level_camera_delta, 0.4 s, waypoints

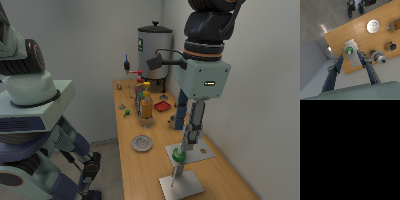R 91 238 247, -1 100 0, -13 -1 99, 55. Base. Camera 510, 2 52 86, 100 -4 0

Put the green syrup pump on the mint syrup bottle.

R501511499499500499500 B500500500
